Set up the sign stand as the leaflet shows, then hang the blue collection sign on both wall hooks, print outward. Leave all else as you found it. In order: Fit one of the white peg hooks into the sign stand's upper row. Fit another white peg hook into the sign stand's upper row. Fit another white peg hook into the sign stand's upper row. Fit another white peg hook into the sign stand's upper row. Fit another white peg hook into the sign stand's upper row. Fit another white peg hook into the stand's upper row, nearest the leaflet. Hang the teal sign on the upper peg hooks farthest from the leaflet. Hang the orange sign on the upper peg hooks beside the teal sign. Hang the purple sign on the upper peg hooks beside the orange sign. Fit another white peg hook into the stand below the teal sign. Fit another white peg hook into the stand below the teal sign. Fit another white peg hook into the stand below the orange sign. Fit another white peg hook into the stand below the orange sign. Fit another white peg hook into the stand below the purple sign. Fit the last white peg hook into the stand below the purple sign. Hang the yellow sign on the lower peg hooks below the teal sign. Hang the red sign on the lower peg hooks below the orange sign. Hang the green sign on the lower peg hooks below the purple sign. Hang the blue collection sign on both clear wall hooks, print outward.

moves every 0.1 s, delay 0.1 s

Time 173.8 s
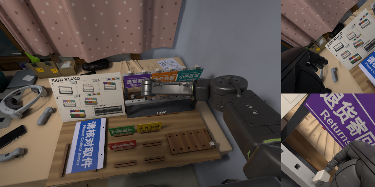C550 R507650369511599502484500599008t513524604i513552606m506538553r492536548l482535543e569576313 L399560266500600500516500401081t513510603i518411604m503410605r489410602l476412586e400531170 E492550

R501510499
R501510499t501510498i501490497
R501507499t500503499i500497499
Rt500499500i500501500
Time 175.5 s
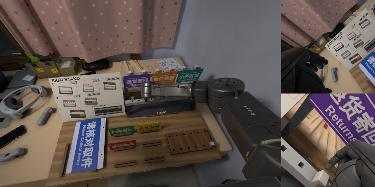C550 R507654369511599502484500599019t513517605i513562606m505536562r492533554l482533548e568578313 L399560266500600500516500401081t513510603i518411604m503410605r489410602l476412586e400531170 E492550

R507477470r500500501l500500501
R517486456l500500501
R529497450r500501501l500500501
R543507454e545498482
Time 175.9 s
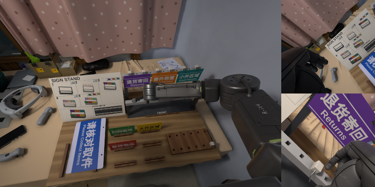C550 R509646361511599503484499599019t513517605i513562606m505537562r492533555l482533549e576574312 L399560266500600500516500401081t513510603i518411604m503410605r489410602l476412586e401531170 E492550

R554512462
R560515468
R562516470
R562516470
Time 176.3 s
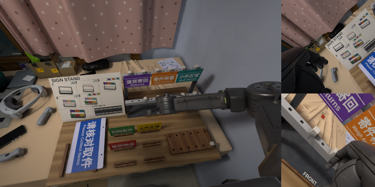C550 R529650346510599503484499599019t513517605i513562606m505537562r492534555l482533550e592574305 L399560266500600500516500401081t513510603i518411604m503410605r489410602l476412586e400531170 E492550

R562515471
R562515470e540490462
R562515471
R561515471
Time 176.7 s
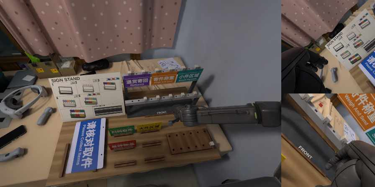C550 R551656337510599502484499599019t513517605i513562606m505537562r492534555l482533550e609572292 L399560267500600500516500401081t513510603i518411604m503410605r489410602l476412586e400531170 E492550

R561515471
R561516471
R562515471
R561515471
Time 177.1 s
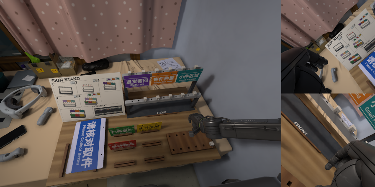C550 R570661329510599502484499599019t513517605i513562606m505537562r492534555l482533550e620568278 L399560267500600500516500401081t513510603i518411604m503410605r489410602l476412586e400531170 E492550

R561515471
R557515473
R551517476
R540522482
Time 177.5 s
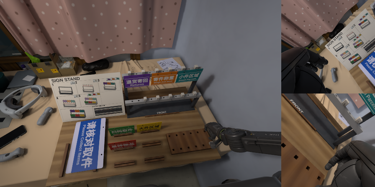C550 R593667318510599502484499599019t513517605i513562606m505537562r492534555l482533550e626564266 L399560267500600500516500401081t513510603i518411604m503410605r489410602l476412586e400531171 E492550

R529527487
R516528492
R508525496
R502516498
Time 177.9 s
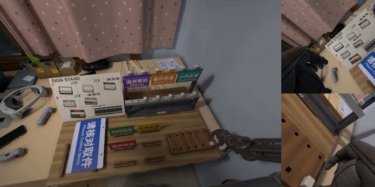C550 R603676314510599502484500599019t513517605i513562606m505537562r492534555l482533550e626566265 L399560267500600500516500401081t513510603i518411604m503410605r489410602l476412586e400531171 E492550

hold
hold
hold
hold
hold
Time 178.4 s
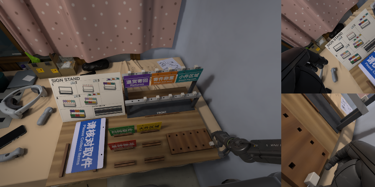C550 R604679314510599502484500599019t513517605i513562606m505537562r492534555l482533550e625568266 L399560267500600500516500401081t513510603i518411604m503410605r489410602l476412586e400531171 E492550

R499500501
R498500501
hold
hold
hold
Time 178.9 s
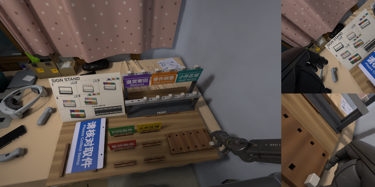C550 R603679314510599502484500599019t513517605i513562606m505537562r492534555l482533550e625569266 L399560267500600500516500401081t513510603i518411604m503410605r489410602l476412586e400531171 E492550

R500506499t500501500i500498500e497504507
R500513499t500505499i500493498
R500518499t500502500i500497500
R500519499i500499500
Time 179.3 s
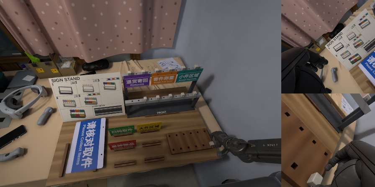C550 R603681314510599502484500599017t513519604i513560606m505537562r492534555l482533550e624570268 L399559267500600500516500401081t513510603i518411604m503410605r489410602l476412586e400531171 E492550

R500513499
hold
hold
Rt500503500i500497500
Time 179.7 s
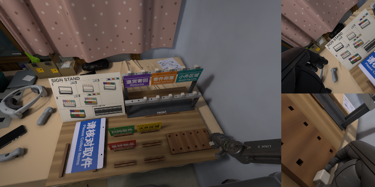C550 R603686314510599502484500599016t513520604i513559606m505537562r492534555l482533550e622573270 L399559267500600500516500401081t513510603i518411604m503410605r489410602l476412586e400531170 E492550

Rt500505500i500494500
hold
Rt500504500i500494500
Rt500504500
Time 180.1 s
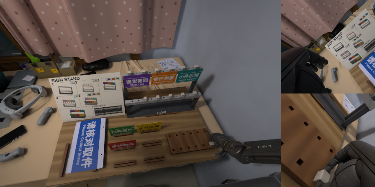C550 R603686314510599502484500599009t513523605i513554606m505537562r492534555l482533550e622574270 L399559267500600500516500401081t513510603i518411604m503410605r489410602l476412586e400531171 E492550

Rt500503499i500495498
Rt500508498i501491497m500500498r500500498l500500499
Rt501512496i502487495m500500497l501500498
Ri502489496r500500497
Rt501513496i502488496m500500497l501500498
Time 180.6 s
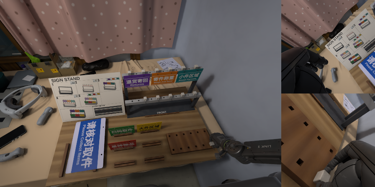C550 R603686314510599502484500599008t513524605i513552605m505537561r492534554l482533549e622573270 L399559267500600500516500401081t513510603i518411604m503410605r489410602l476412586e400531171 E492550

Rr500500498l500500498
Rm500500497r500500498l500500498
hold
Rt501512497m500500497r500500498l500500498
hold
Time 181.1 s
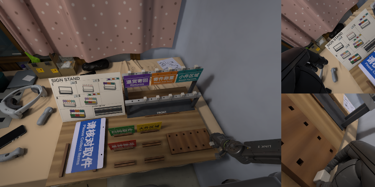C550 R603686314510599502484500599007t513525604i513552605m505537556r492534551l482533546e622573270 L399559267500600500516500401081t513510603i518411604m503410605r489410602l476412586e400531171 E492550

R500494500m500500498r500500498l500501498
R500487500
R499479499m500501498r500501498
R498474500
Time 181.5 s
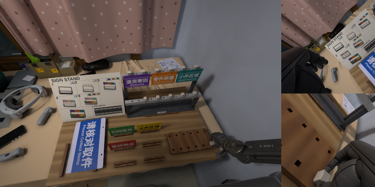C550 R603684314511599502484500599007t513524604i513552605m505537554r492534549l482534544e623572269 L399559267500600500516500401081t513510603i518411604m503410605r489410602l476412586e400531171 E492550

R491469502
R480467507
R463471513
R449477518r499501499l500501499
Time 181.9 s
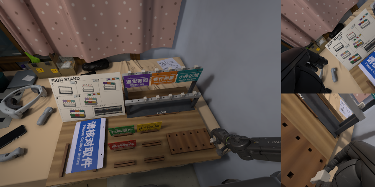C550 R600674315511599502484500599008t513524604i513552605m505538553r492535548l482534544e626565266 L399559267500600500516500401081t513510603i518411604m503410605r489410602l476412586e400531171 E492550

R441482521
R438484522e486510531
R437484522
R437484522
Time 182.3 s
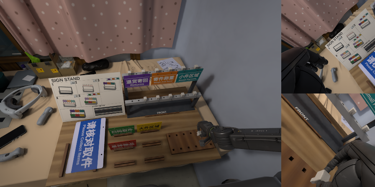C550 R578666322511599502484500599008t513524604i513552605m505538553r491535547l482535543e623567272 L399559267500600500516500401081t513510603i518411604m503410605r489410602l476412586e400531171 E492550

R437484522
R437484522
R438484521e467510541
R438483522e462510541
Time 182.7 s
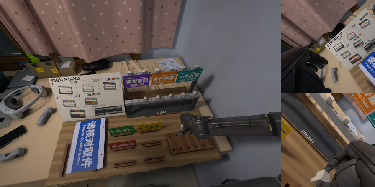C550 R556661330511599502484500599008t513524604i513552605m505538553r491535547l482535543e615572285 L399559267500600500516500401081t513510603i518411604m503410605r489410602l476412586e400531171 E492550

R438483522e458509540
R437483522e456509537
R437483521e453507535
R438483521e451506532
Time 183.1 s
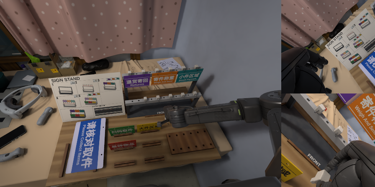C550 R534655337511599502484500599008t513524604i513552605m505538553r491535547l482535543e601575299 L399560267500600500516500401081t513510603i518411604m503410605r489410602l476412586e400531170 E492550

R438484521e449504529
R438483521e447502526
R438483521
R439483522
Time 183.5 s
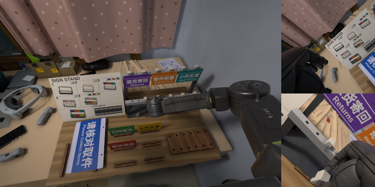C550 R511650345511599502484500599008t513524604i513552605m505538553r491535547l482535543e583577309 L399559266500600500516500401081t513510603i518411604m503410605r489410602l476412586e400531170 E492550

R442485527
R448488532
R463494538e454497507
R479500541
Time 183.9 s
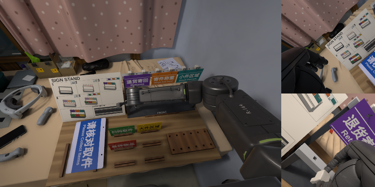C550 R491645355511599501484501599008t513524604i513552605m505538553r491535547l482535543e563577314 L399560266500600500516500401081t513510603i518411604m503410605r489410602l476412586e401531170 E492550

R492507533
R499511521
R501509510
hold
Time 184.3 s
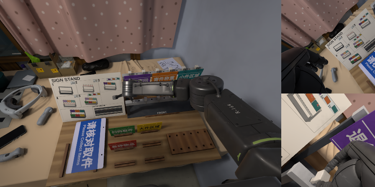C550 R487647364511599501484501599008t513524604i513552605m505538553r491535547l482535543e553577314 L399560266500600500516500401081t513510603i518411604m503410605r489410602l476412586e401531170 E492550

hold
R502500499
hold
hold
R503500499
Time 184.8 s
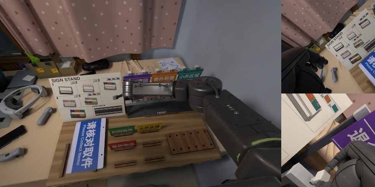C550 R487649366511599502484500599008t513524604i513552605m505538553r491535547l482535543e552578314 L399560266500600500516500401081t513510603i518411604m503410605r489410602l476412586e401531170 E492550

R504501499
R504502499
R502503499
R502503499
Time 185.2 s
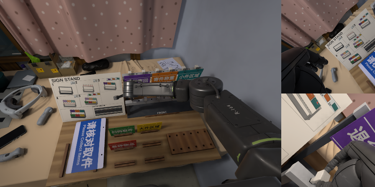C550 R487649366511599502484500599008t513524604i513552605m505538553r491535547l482535543e553578314 L399560266500600500516500401081t513510603i518411604m503410605r489410602l476412586e401531170 E492550

R501503499
R501502499
hold
hold
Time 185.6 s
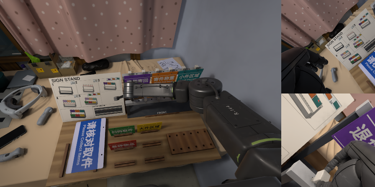C550 R488650366511599502484500599008t513524604i513552605m505538553r491535547l482535543e553579314 L399560266500600500516500401081t513510603i518411604m503410605r489410602l476412586e401531170 E492550

hold
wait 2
R502499498
R503499498
hold
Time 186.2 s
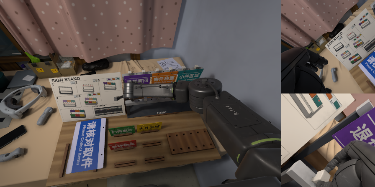C550 R488651365511599502484500599008t513525604i513552605m505538553r491535547l482535543e553579314 L399560266500600500516500401081t513510603i518411604m503410605r489410602l476412586e401531170 E492550

R502499499
hold
Ri502489497r500501500
R501500499
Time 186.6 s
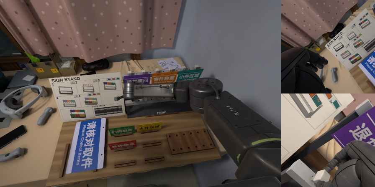C550 R488651365511599502484500599008t513525604i513552605m505538553r491535547l482535543e553579314 L399560266500600500516500401081t513510603i518411604m503410605r489410602l476412586e401531170 E492550

R501503499
R501507499
R502510499
R501510499t500509497i501491497
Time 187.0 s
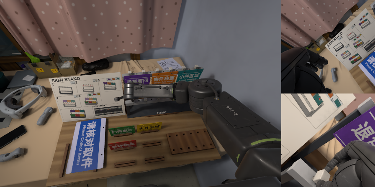C550 R488652366511599502484500599008t513525604i513553606m505538553r491536547l482535543e553580313 L399560266500600500516500401081t513510603i518411604m503410605r489410602l476412586e401531170 E492550

R501507498t500503499i500497499
Rt500499500i500501500
Rt500498500i500501500
Rt500497500i500501500
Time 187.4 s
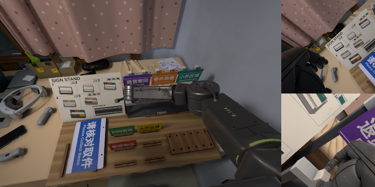C550 R488654365511599502484500599009t513525604i513554606m505538553r491536547l482535543e552581313 L399560266500600500516500401081t513510603i518411604m503410605r489410602l476412586e401531170 E492550

Rt500497500i500502500
Rt500494500i500506500m500500501r500499501l500499501
Ri500506499m500499505r500500503
Rm500498506r500498505l500498504
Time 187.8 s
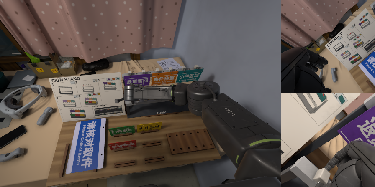C550 R488655365511599502484500599016t513520604i513559606m505538553r491536548l482535543e552582313 L399560266500600500516500401081t513510603i518411604m503410605r489410602l476412586e401531170 E492550

Ri500501500m500499506r500499503
R501498500m500500505r500498504
R501493500l501500504
R502486498r500499503
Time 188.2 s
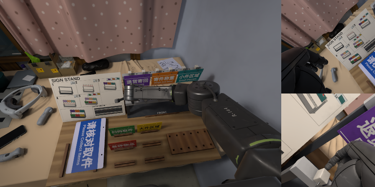C550 R488654365511599502484500599019t513518604i513561605m505536561r492534552l481533547e552582313 L399560266500600500516500401081t513510603i518411604m503410605r489410602l476412586e401531170 E492550

R502478492m500500501e510487505
R503475483e514485506
R505480472r500501501
R506490463
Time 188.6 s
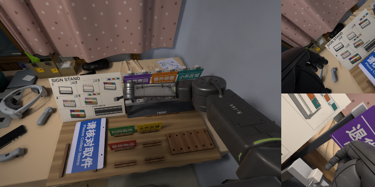C550 R488647362510599502484499599019t513518604i513561606m505536562r492533555l482533550e555578314 L399560266500600500516500401081t513510603i518411604m503410605r489410602l476412586e401531170 E492550

R506496466
R505499474
R503500485
R502500493
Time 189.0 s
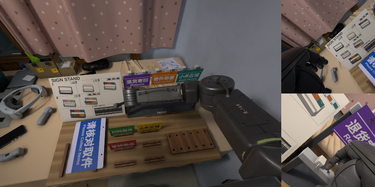C550 R490645352510599502484499599019t513518604i513561606m505536562r492534555l482533550e560577314 L399559266500600500516500401081t513510603i518411604m503410605r489410602l476412586e400531170 E492550

hold
hold
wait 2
Rt500497501i500504501m500500504
Rt499489501i501513501m499502517
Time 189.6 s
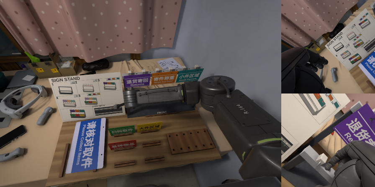C550 R490645351511599502484500599019t513518604i513561606m505536562r492534555l482533550e561577314 L399559266500600500516500401081t513510603i518411604m503410605r489410602l476412586e400531170 E492550

Rt500479500i503520500m498520535
Rt500476498i505520498m500546538
Rt500482498i505515498m500546526
Rt500490498i504509498m502536508
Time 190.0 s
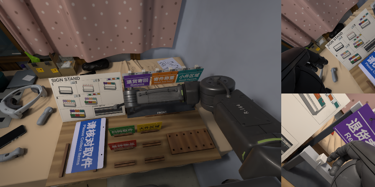C550 R490645351511599502484500599065t513496604i517582606m504564603r492534555l482533550e561577314 L399559266500600500516500401081t513510603i518411604m503410605r489410602l476412586e400531170 E492550

Rm501517500
hold
hold
R502500498t500502501i500499501m500499500
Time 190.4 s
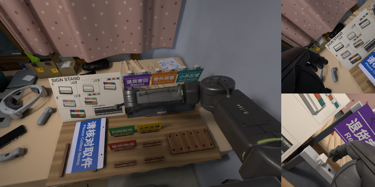C550 R490645351511599502484500599081t513490603i520589604m505589605r492534555l482533550e561577314 L399559266500600500516500401081t513510603i518411604m503410605r489410602l476412586e400531170 E492550

R506502496499500502500t500511501i500490501m500493500
R512505492497501504500t500517501i500484501m500488500
R522509486495501507500m500488500
R531514480493501510500t500511500i500489500m500488500e540504489
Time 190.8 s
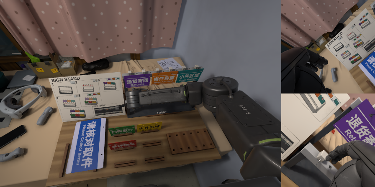C550 R493647349508600500485501599064t513502605i520576605m505581605r492534555l482533550e564578314 L399559266500600500516500401081t513510603i518411604m503410605r489410602l476412586e401531170 E492550

R540518475492501513500t500512500i500488500m500488500e551505483
R544520472491501515500t500513500i500488500m500488500e555504478
R541520475491501515500t500512500i500488500m500488500
R533520479491501514500t500509500i500495500m500488500
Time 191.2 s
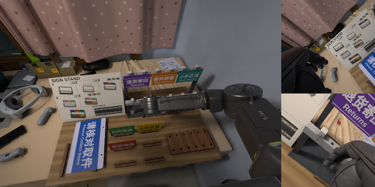C550 R505653341492599490485509598036t512516604i520563605m505567605r492534555l482533550e580580309 L399560266500600500516500401081t513510603i518411604m503410605r489410602l476412586e400531170 E492550

R524523484494501510500t500502500i500495500m500495500
R517526489t500503500i500497500m500495500
R510525493t500502499m500499499
R505521496t501507498i500496499m500496499r500500498l500500499
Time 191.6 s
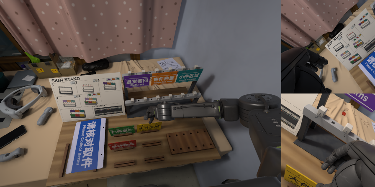C550 R512661336482597484485514598024t512521605i520557605m505559605r492534555l482533550e591583302 L399560267500600500516500401081t513510603i518411604m503410605r489410602l476412586e400531170 E492550

R502513497t500501500i500499500m500499500r500499500l500499500
R501506499500500500500t500503500i500497500m500498500r500500499l500500499
R501501499t500498501i500501500m500500501r500500501l500500501
hold
